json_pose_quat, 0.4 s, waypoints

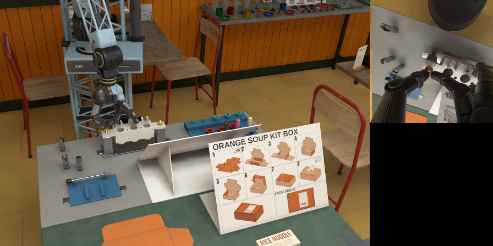R 531 93 940, 4 -7 -100, -49 87 -8, 1, tips 0 -17 174, 30 109 169, 0 8 174, -30 109 169. Base. Camera 1815 248 1786, -83 10 -55, 9 100 3
{"arm": {"position": [0.531, 0.093, 0.940], "rotation": [0.011, -0.256, 0.966, -0.041], "gripper": 0.001, "thumb": [0.000, -0.017, 0.174], "index": [0.030, 0.109, 0.169], "middle": [0.000, 0.008, 0.174], "ring": [-0.030, 0.109, 0.169]}, "base": [0.000, 0.000, 0.000]}

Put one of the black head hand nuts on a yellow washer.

{"arm": {"position": [0.528, 0.112, 0.968], "rotation": [0.014, -0.154, 0.987, -0.039], "gripper": 0.034, "thumb": [0.000, -0.030, 0.176], "index": [0.030, 0.124, 0.157], "middle": [0.000, 0.028, 0.178], "ring": [-0.030, 0.125, 0.157]}}
